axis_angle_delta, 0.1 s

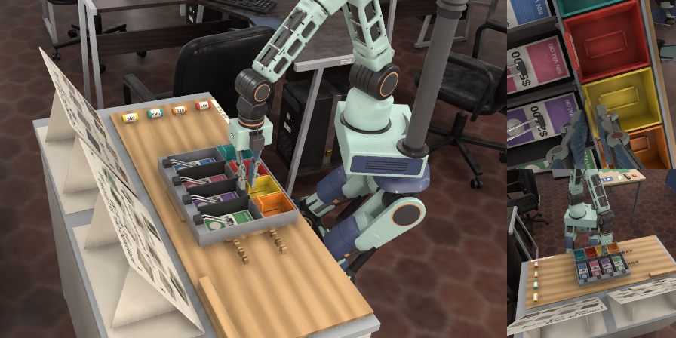R 378 264 82, -1 0 -100, -92 -40 1, 15. Base. Camera 453 1570 1103, -6 -80 -60, -100 2 7

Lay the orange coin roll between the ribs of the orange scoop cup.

position: 0.1 -0.4 1.7; rotation: 0.00 0.00 1.00 1.0
